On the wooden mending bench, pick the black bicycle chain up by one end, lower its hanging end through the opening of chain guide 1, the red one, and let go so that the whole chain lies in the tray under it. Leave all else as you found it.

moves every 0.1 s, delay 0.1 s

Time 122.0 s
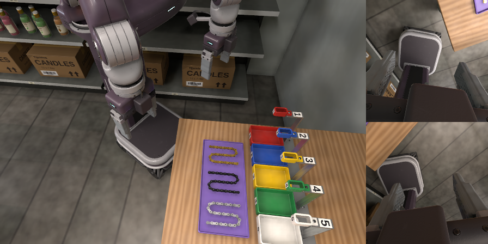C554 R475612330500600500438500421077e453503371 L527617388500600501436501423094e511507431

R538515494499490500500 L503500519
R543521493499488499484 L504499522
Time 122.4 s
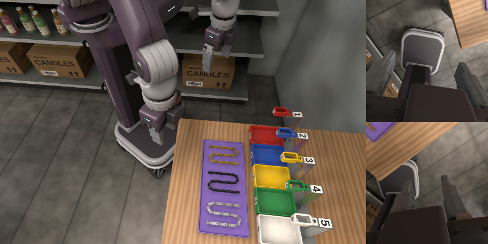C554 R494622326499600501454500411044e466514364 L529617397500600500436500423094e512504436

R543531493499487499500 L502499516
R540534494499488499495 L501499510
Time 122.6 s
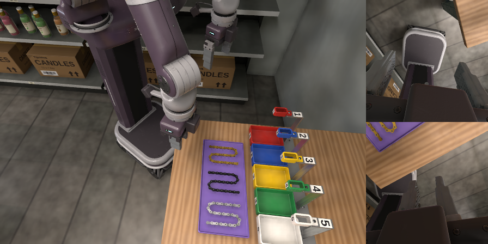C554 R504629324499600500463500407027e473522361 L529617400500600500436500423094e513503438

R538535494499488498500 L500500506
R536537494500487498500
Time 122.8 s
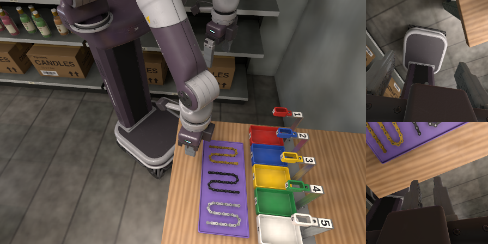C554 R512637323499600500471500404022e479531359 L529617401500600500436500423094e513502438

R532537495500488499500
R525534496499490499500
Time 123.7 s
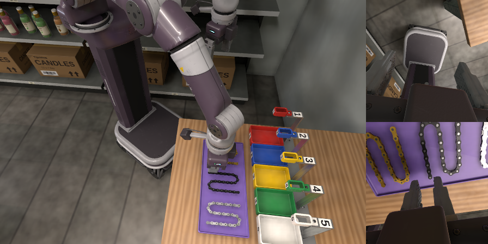C554 R525654320500600500489500401022e487551357 L529617402500600501436500423094e513502438

hold
R499498501 L499498502
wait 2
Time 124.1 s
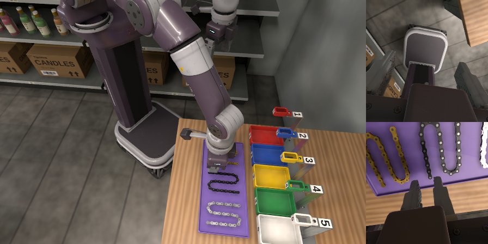C554 R525654320500600500489500401022e487551357 L529617402500600501436500423094e513502439

hold
R499503501
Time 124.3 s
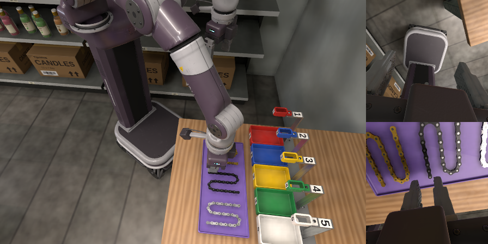C554 R525654320500600500489500401022e487551357 L529617402500600501436500423094e513502439

R497508500
R495513499
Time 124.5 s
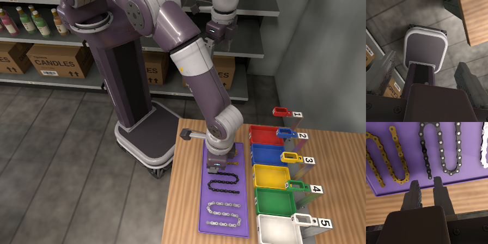C554 R524656320500600500489500401022e487553357 L529617402500600501436500423094e513502438

R495515499499499500500
R495515500
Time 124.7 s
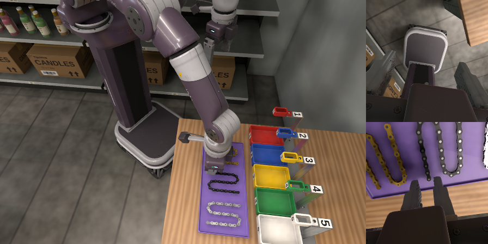C554 R523659320500600500490500401022e486555356 L529617402500600501436500423094e513502439

R496513500
R498511500
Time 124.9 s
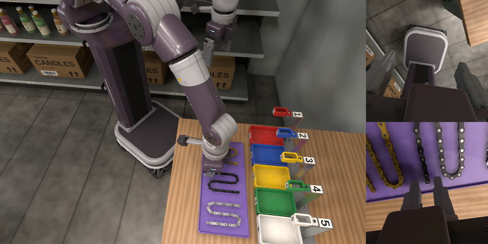C554 R522662320500600500490500401022e486558356 L529617402500600501436500423094e513502439

R500507501
hold
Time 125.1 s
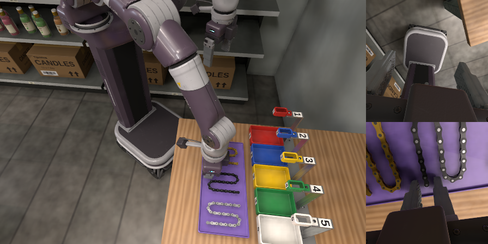C554 R522664320500600500490500401022e486560356 L529617402500600501436500423094e513502439

R500500501
hold
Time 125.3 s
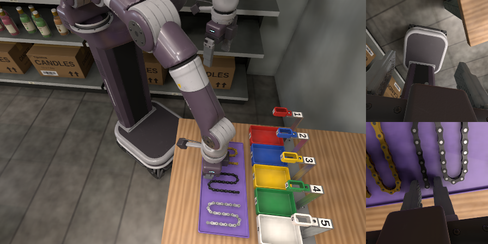C554 R522665320500600500490500401022e486560356 L529617402500600501436500423094e513502439

hold
R499499501500500499478
hold
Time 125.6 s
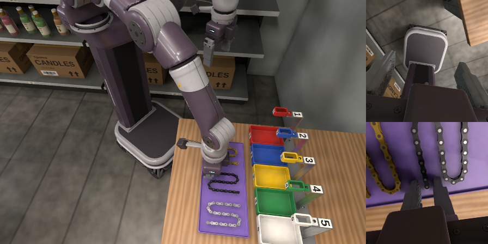C554 R522665320500600500490500401022e486560356 L529617402500600501436500423094e513502439

hold
hold
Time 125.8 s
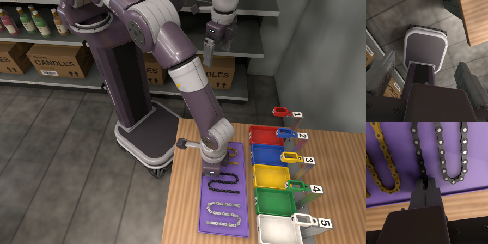C554 R522665320501600500490500401005e486560355 L529617402500600501436500423094e513502439

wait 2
R500493501
R501486500499499499500
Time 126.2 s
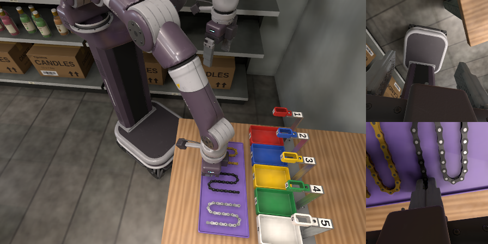C554 R522665320500600500490500401005e486559356 L529617402500600501436500423094e513502439

R504477497497499498500
R507468493496500497500
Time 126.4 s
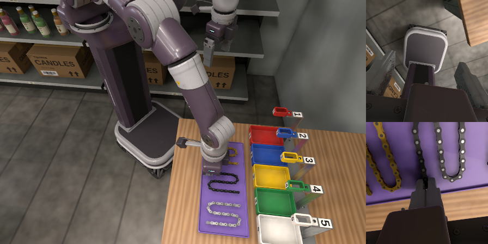C554 R523662319501600499491499400005e486557356 L529617402500600501436501423094e513502438

R511459489495500496500
R514454486495499495500
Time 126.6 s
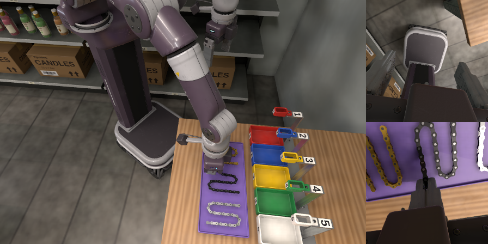C554 R525653317505600495491495401005e485548357 L529617402500600501436501423094e513502438

R515453484495497495500
R516452483494495495500
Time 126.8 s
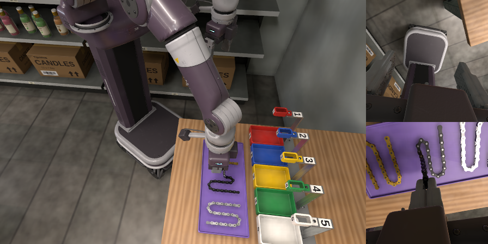C554 R527646315508599492491492401005e485545357 L529617402500600501436501423094e513502438

R515453483494493496500
R515452484493491496500
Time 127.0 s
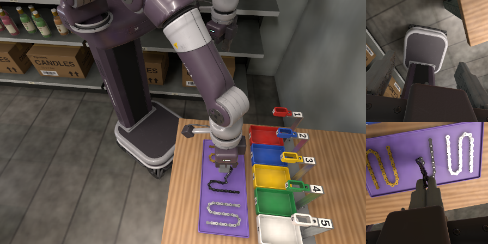C554 R531635311512599488494488401005e484539358 L529617402500600501436501423094e513502438

R513452485493490496500
R510452488492490496500
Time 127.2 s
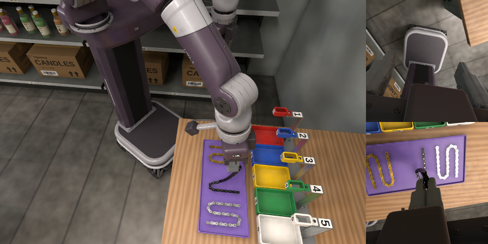C554 R535622306517597483503482402005e482532359 L529617402500600501436501423094e513502438

R507452492492490497500
R504451496492490497500
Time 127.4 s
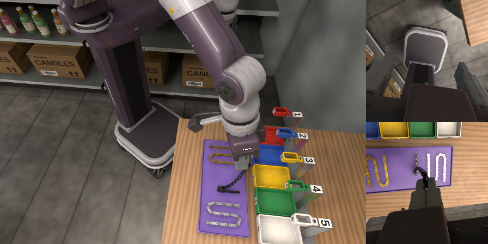C554 R536615304520596479508478403005e481529360 L529617402500600501436501423094e513502438

R502451499492490497500
R501451500492489498500
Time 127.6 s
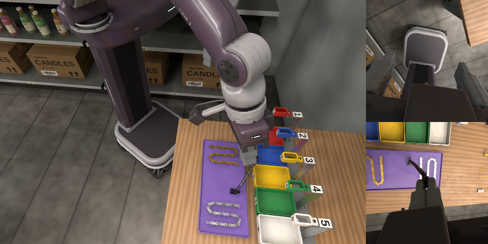C554 R537601302525593474516470406005e477519364 L529617402500600501436501423094e513502438

R502452501491489498500
R503451502491489498500
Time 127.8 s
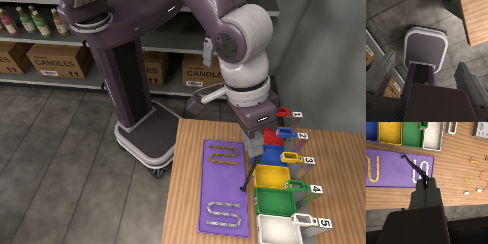C554 R538591302529591471524463410005e475514367 L529617402500600501436501423094e513502438

R505451505491489498500
R507451508491489498500
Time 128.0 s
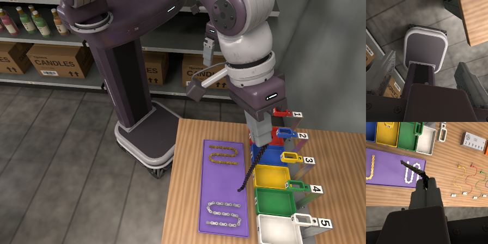C554 R539580303533588467531457415005e472509370 L529617402500600501436501423094e513502438

R510451511491488499500
R511451514491487499500
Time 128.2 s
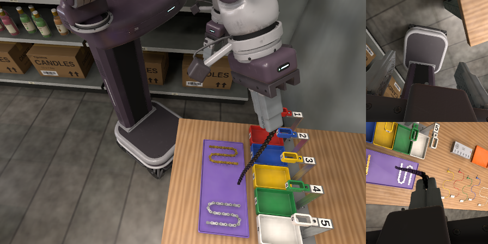C554 R540569304537585464537450421005e470504373 L529617402500600501436501423094e513502438

R513455516491487499500
R515461519491487499500
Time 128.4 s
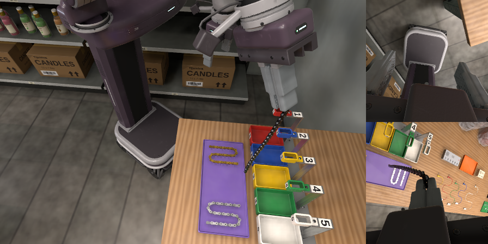C554 R543559308541583462544445429005e469501377 L529617402500600501436501423094e513502438

R517470521492486501500
R518480523493485502500
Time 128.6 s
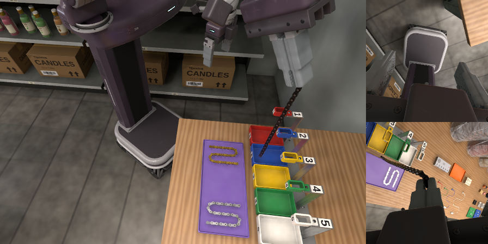C554 R547551312545580460551440438005e468499380 L529617402500600501436501423094e513502438

R518490524494485503500
R518495524494486503500
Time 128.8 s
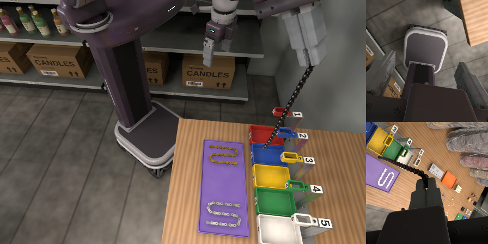C554 R551548316548579462559439447005e469499382 L529617402500600501436501423094e513502438

R518498524494485503500
R518498524495485504500
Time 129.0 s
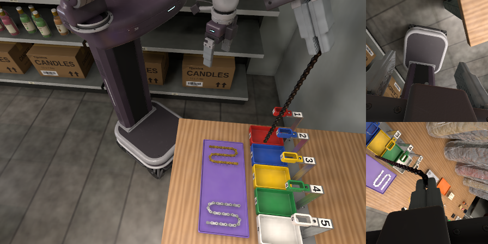C554 R555548322549579463566439457005e470499383 L529617402500600501436501423094e513502438

R518498525495486504500
R518498525494486503500
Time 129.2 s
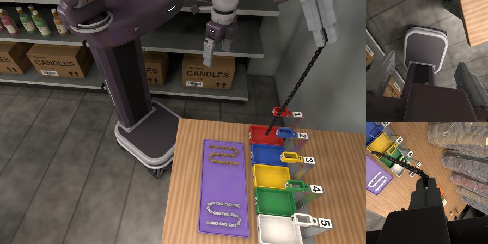C554 R558548325550579465571439465005e471499384 L529617402500600501436501423094e513502438

R518498525495486502500
R517498525496487502500
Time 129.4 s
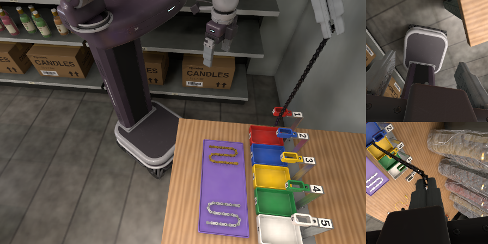C554 R563547332552579468577440478005e474500386 L529617402500600501436501423094e513502438

R516498523497489502500
R515499522497491501500
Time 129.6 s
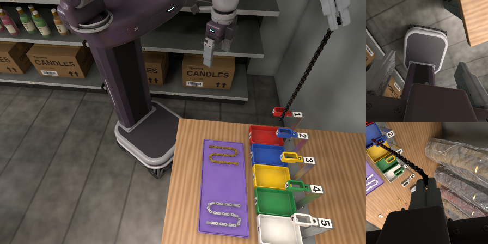C554 R566547336553579470579441485005e475500386 L529617402500600501436500423094e513502438

R513499519498493500500
R510498516499495500500
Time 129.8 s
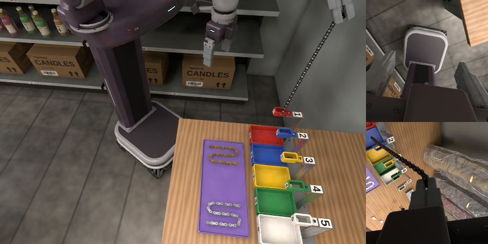C554 R571547341555579472581442493005e477501388 L529617402500600501436500423094e513502438

R507498513500497500500
R505499510500498500500
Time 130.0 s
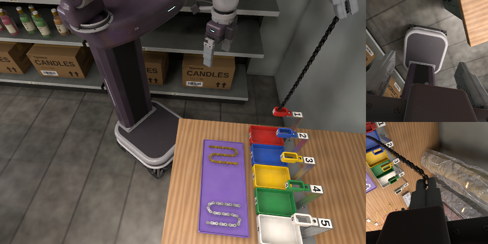C554 R573547345555579474581442496005e478501389 L529617402500600501436500423094e513502438

R504499507500498500500
R503499505
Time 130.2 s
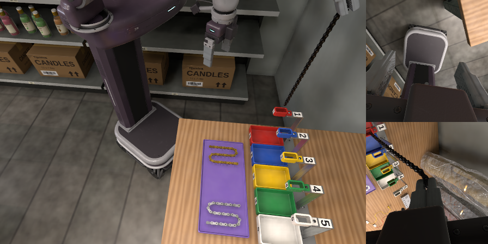C554 R574547346556579474581442498005e479502389 L529617402500600501436500423094e513502438

hold
R499499502
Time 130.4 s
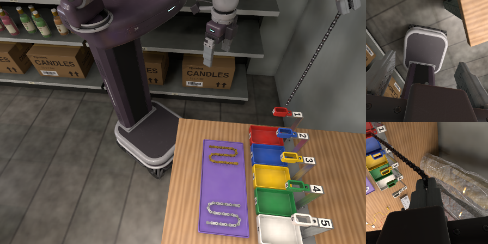C554 R575547347556579475581442498005e479502389 L529617402500600501436500423094e513502438

hold
hold
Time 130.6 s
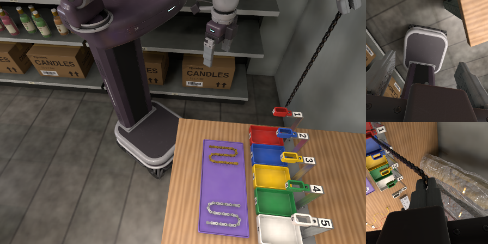C554 R575547347556579475581442498005e479502389 L529617402500600501436500423094e513502438

hold
hold
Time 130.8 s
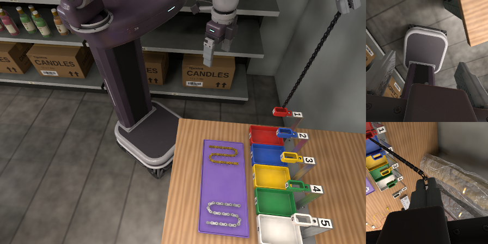C554 R575547347556579475581442498005e479502389 L529617402500600501436500423094e513502438

hold
hold
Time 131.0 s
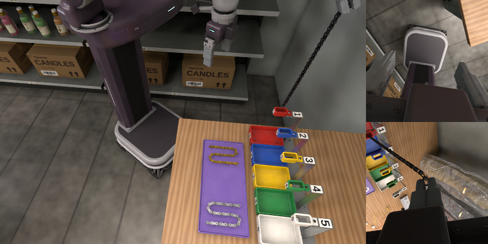C554 R575547347556579475581442498005e479502389 L529617402500600501436500423094e513502438

hold
hold
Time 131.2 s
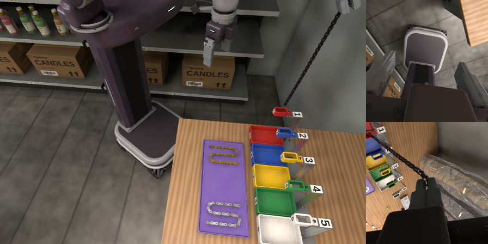C554 R575547347556579475581442498005e479502389 L529617402500600501436500423094e513502438

hold
hold
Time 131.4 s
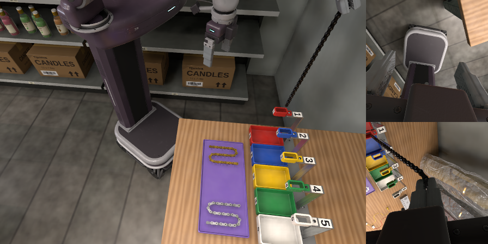C554 R575547347556579475581442498005e479502389 L529617402500600501436500423094e513502438

hold
hold
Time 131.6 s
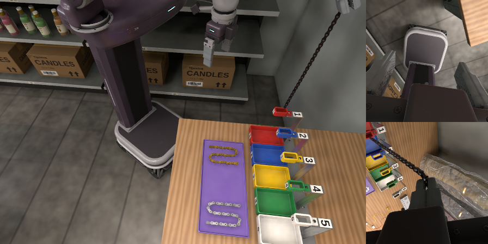C554 R575547347556579475581442498005e479502389 L529617402500600501436500423094e513502438

hold
hold
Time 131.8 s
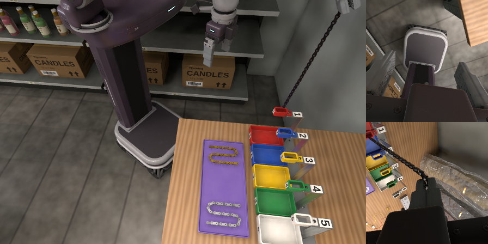C554 R575547347556579475581442498005e479502389 L529617402500600501436500423094e513502438

hold
hold
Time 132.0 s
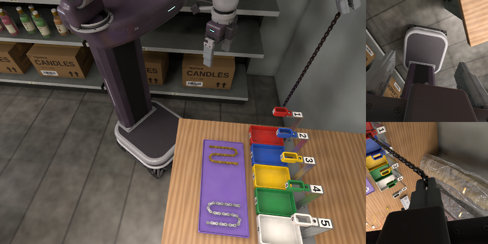C554 R575547347556579475581442498005e479502389 L529617402500600501436500423094e513502438

hold
hold
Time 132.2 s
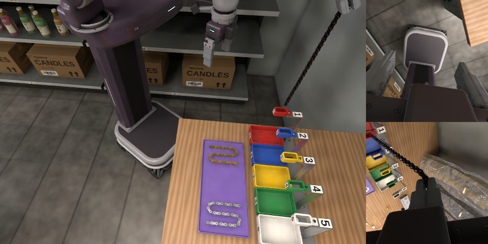C554 R575547347556579475581442498005e479502389 L529617402500600501436500423094e513502438

hold
hold
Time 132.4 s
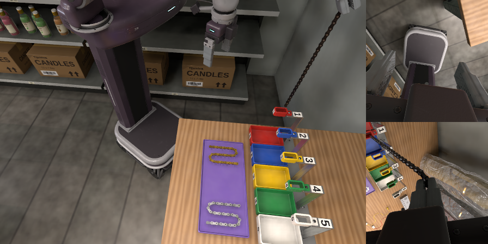C554 R575547347556579475581442498005e479502389 L529617402500600501436500423094e513502438

hold
hold
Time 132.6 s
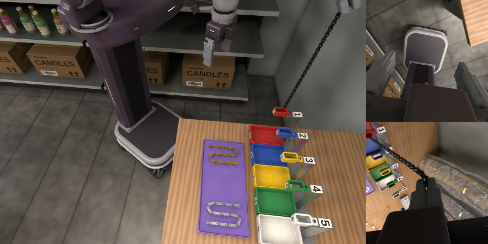C554 R575547347556579475581442498005e479502389 L529617402500600501436500423094e513502438

hold
hold
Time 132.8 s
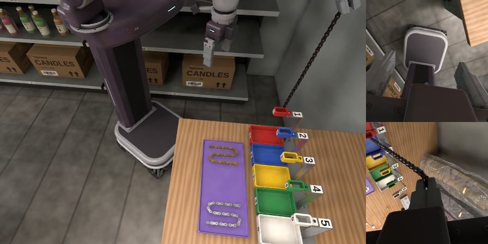C554 R575547347556579475581442498005e479502389 L529617402500600501436500423094e513502438

hold
hold
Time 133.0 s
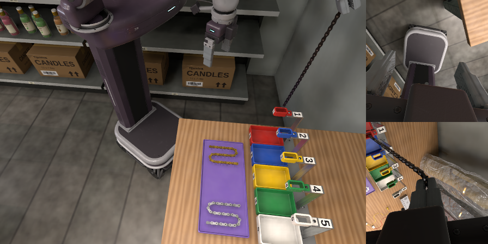C554 R575547347556579475581442498005e479502389 L529617402500600501436500423094e513502438

hold
hold
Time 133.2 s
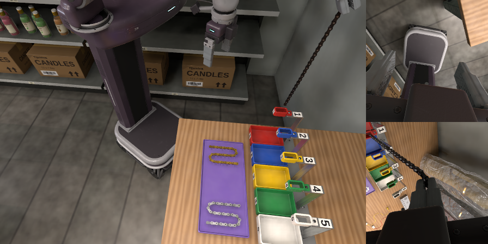C554 R575547347556579475581442498005e479502389 L529617402500600501436500423094e513502438

hold
hold
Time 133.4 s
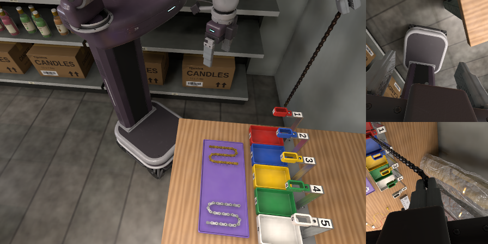C554 R575547347556579475581442498005e479502389 L529617402500600501436500423094e513502438

hold
hold
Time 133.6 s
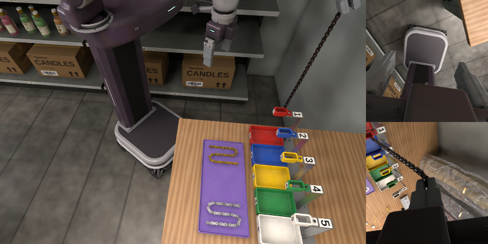C554 R575547347556579475581442498005e479502389 L529617402500600501436500423094e513502438

hold
R498500501
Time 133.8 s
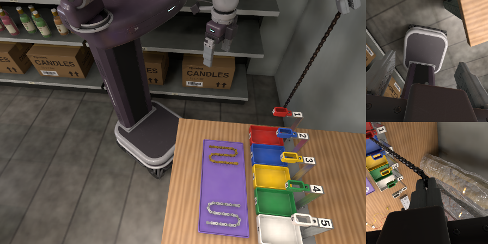C554 R575547347556579475581442498005e479502389 L529617402500600501436500423094e513502438

R498502501
R498504501
